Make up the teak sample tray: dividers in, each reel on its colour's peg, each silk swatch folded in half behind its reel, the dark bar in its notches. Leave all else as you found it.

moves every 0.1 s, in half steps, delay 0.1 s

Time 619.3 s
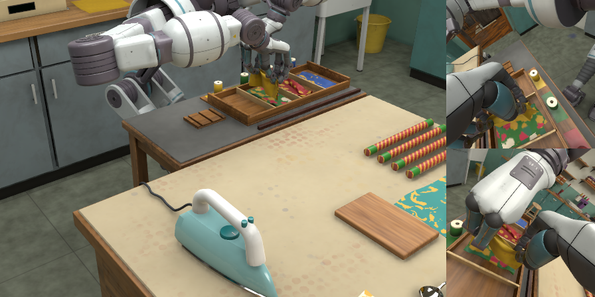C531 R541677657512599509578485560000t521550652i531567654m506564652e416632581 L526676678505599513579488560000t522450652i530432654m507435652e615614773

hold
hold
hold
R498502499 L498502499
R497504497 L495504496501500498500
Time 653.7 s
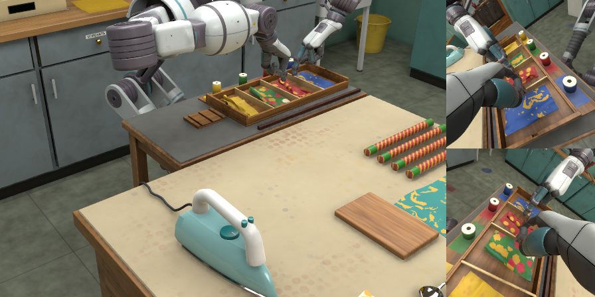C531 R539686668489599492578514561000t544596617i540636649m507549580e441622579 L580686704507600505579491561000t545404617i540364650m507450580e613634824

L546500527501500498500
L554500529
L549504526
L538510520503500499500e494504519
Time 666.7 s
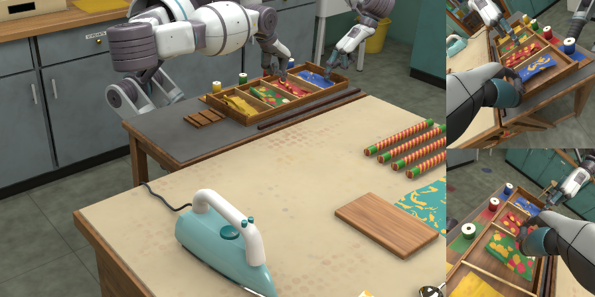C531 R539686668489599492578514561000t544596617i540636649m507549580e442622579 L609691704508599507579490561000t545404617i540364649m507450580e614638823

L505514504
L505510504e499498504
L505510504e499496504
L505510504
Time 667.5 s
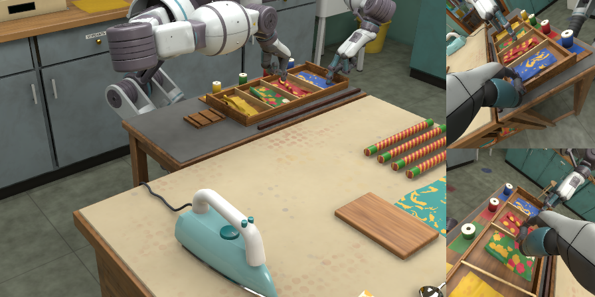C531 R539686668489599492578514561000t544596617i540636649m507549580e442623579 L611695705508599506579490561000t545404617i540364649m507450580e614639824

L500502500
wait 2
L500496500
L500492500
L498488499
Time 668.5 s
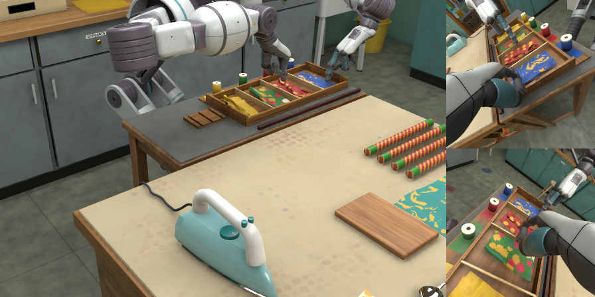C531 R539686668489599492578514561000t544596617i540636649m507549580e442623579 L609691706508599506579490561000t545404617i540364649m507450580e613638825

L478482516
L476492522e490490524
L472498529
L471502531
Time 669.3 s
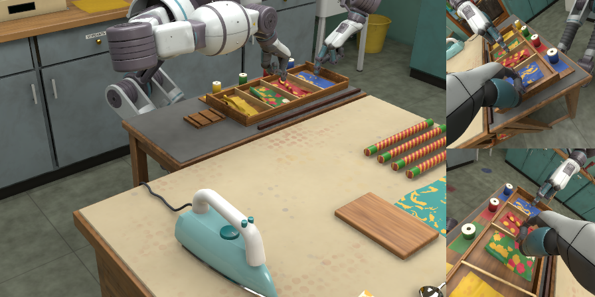C531 R539686668489599492578514561000t544596617i540636649m507549580e442622579 L600691715508599506579490561000t545404617i540364649m507450580e610638834

L505514506
L505512504
L505510504
L505510504
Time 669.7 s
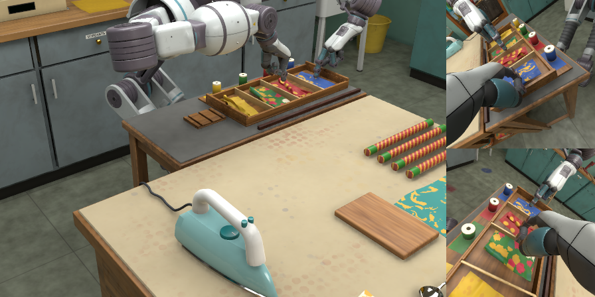C531 R539686668489599492578514561000t544596617i540636649m507549580e442622579 L601693716508599506579490561000t545404617i540364649m507450580e609639835

L503510503
L501508503
L502506501
hold
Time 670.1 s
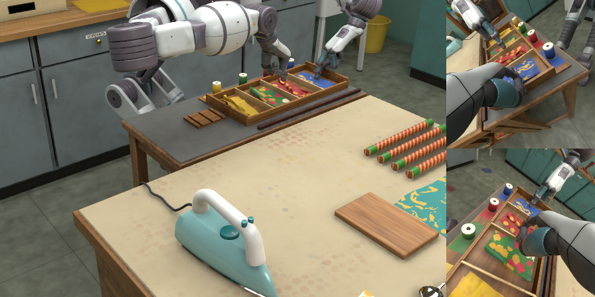C531 R539686668489599492578514561000t544596617i540636649m507549580e442622579 L602695716508599507579490561000t545404617i540364649m507450580e609640836

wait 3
L500498500
L500494500
L500492500
L500490500
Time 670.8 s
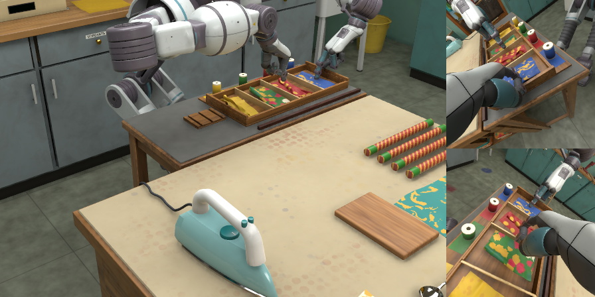C531 R539686668489599492578514561000t544596617i540636649m507549580e442622579 L602694716508599506579490561000t545404617i540364649m507450580e609640836

L497484497
L493476496e501486498
L490468493e501482496
L490466493e502484494
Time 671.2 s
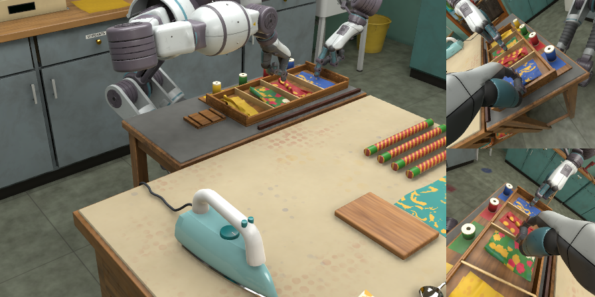C531 R539686668489599492578514561000t544596617i540636649m507549580e442623579 L601691716508599506579490561000t545404617i540364649m507450580e609638835

L488464490e502486492
L488466490e503486490
L488464490e502484492
L490468493e502488494
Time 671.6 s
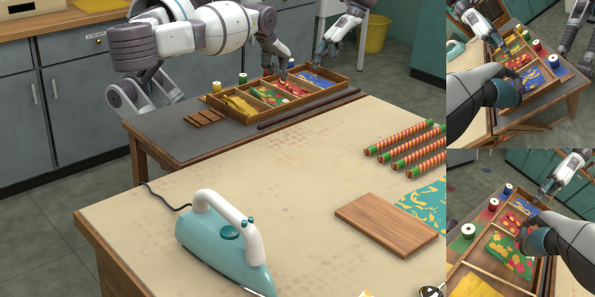C531 R539686668489599492578514561000t544596617i540636649m507549580e442623579 L599683714508599506579490561000t545404617i540364649m507450580e610634833

L495478494e501492496
L499492497e501494498
hold
hold
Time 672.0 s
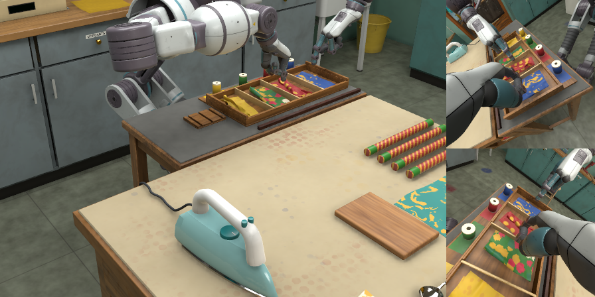C531 R539686668489599492578514561000t544596617i540636649m507549580e442622579 L597680713508599506579490561000t545404617i540364649m507450580e610633832

hold
R519500514 L507502498
R535500528501500498500 L516504495501500498500
R547502538 L521508494
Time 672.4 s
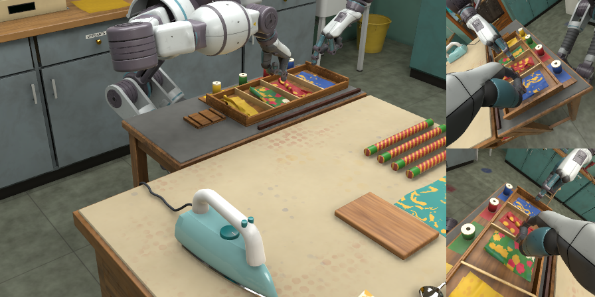C531 R541686670489599492578514561000t544596617i540636649m507549580e447620579 L598680712508599507579489561000t545404617i540364649m507450580e610633832

R547502536501502496500e565486508 L521510494503500499500
R545502537e565490508 L519508491
R542500534502500494500 L519506491501500496500
R544500535 L519506493
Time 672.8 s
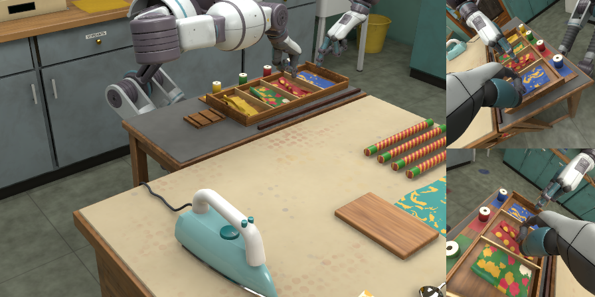C531 R550686677490599493579512561000t544596617i540636649m507549580e461617581 L603681711509599508579488561000t545404617i540364649m507450580e611634829

R544502535503500497500 L521506494501500498500
R538506533 L519508493501500498500
R530510524e540502506 L515508492503500497500
R522514517501500496500e533506508 L511506491
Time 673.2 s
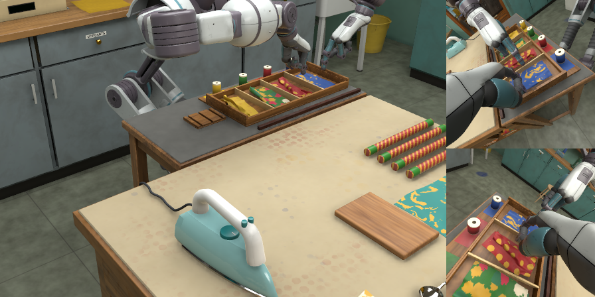C531 R559687684491599494579510561000t544596617i540636649m507549580e472615584 L607683710511599508578486561000t545404617i540364649m507450580e612634827

R517518514e525506506 L510506488501500496500
R515518513e524506505 L509508490501500496500
R515518511e522512503 L511506493501500496500
R510518507 L508506494
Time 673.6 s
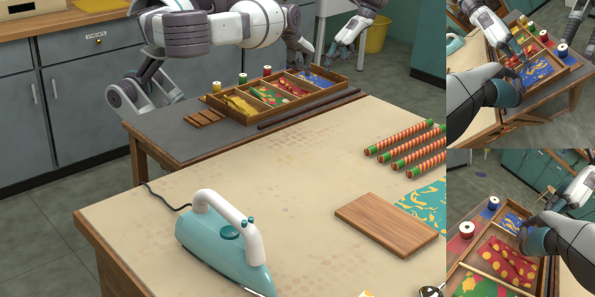C531 R562690687493600494579509561000t544596617i540636649m507549580e477617585 L609684708513599510578484560000t545404617i540364649m507450580e613634825

R503518503500500500500 L506506494
R500516500 L502506494
R500516500 L501504496
R500514500 L503504497
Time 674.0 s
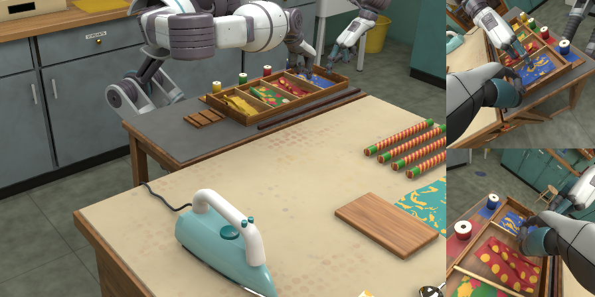C531 R564694688493600494579509561000t544596617i540636649m507549580e479618585 L610685707513599510578483560000t545404617i540364649m507450580e613634824

R500510500
R500508500 L501502498
R500506500 L498502499
hold
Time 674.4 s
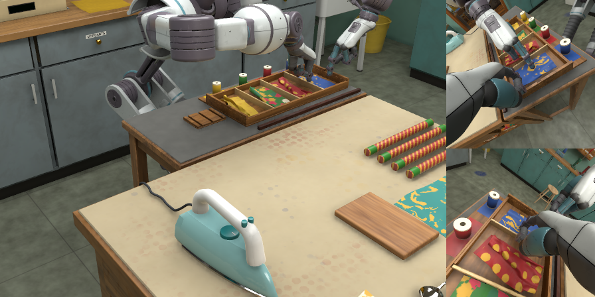C531 R564696688493600494579509561000t544596617i540636649m507549580e479619585 L610686706513599510578483560000t545404617i540364649m507450580e614635823

hold
L502502501
hold
hold
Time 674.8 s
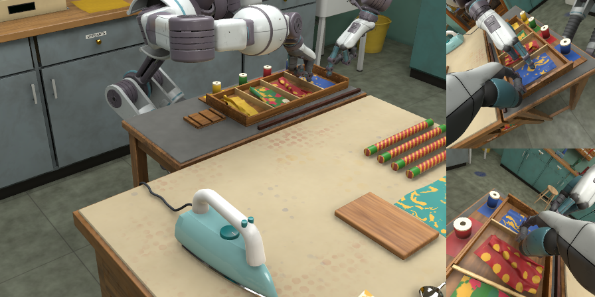C531 R564696688493600495579509561000t544596617i540636649m507549580e479619585 L610686706514599510578483560000t545404617i540364649m507450580e614635823

hold
R498502499i500500501
R495502496
R493502496
R493502496i500498500
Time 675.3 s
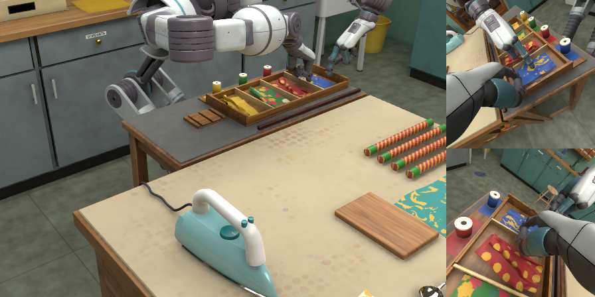C531 R563696687493600495579508561000t544596617i540638649m507549580e478619584 L610686706514599510578483560000t545404617i540364649m507450580e614635823

R494502494
R492502493
R492502493i500497501
R492502493
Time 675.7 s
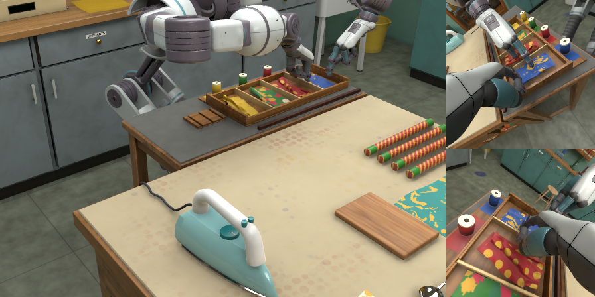C531 R561696686493600495579508561000t544596617i540637649m507549580e476619584 L610686706513599510578483560000t545404617i540364649m507450580e614635823

R494502494
R494502494i500497501
hold
hold
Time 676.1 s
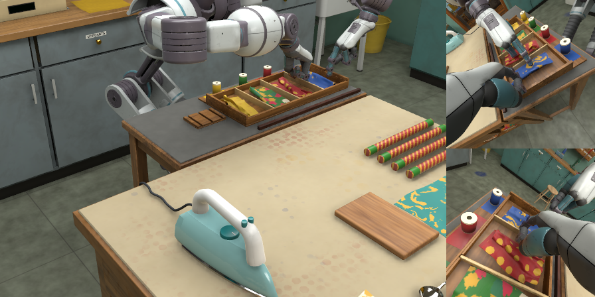C531 R560696685493600495579508561000t544596617i540636649m507549580e474619583 L610686706514599510578483560000t545404617i540364649m507450580e614635823

Ri500497501
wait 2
L492506485e504496489
L487514475e506494473
Re504500501 L488518477
Ri500497502 L497516489
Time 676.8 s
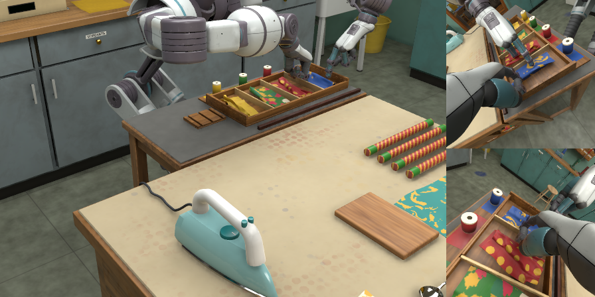C531 R560696685493600495579508561000t544596617i540635650m507549580e474619583 L609688703514599510578483560000t545404617i540364649m507450580e614634820

Ri500501500 L502520501e501504496
L506510502500500500500e499496504
L505512506
L505516506
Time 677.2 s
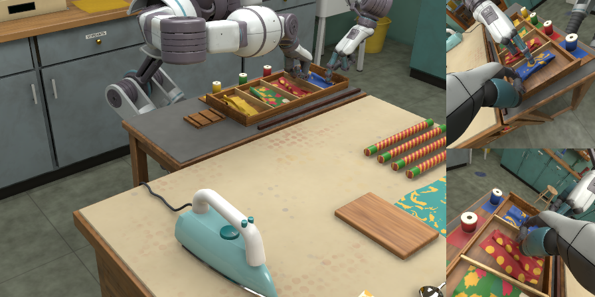C531 R560696685494600495579508561000t544596617i540635650m507549580e473620583 L609691703514599511578483560000t545404617i540364649m507450580e615636820

Ri501501500 L507510504
L505510504
Ri501502499 L504508501
L502506501
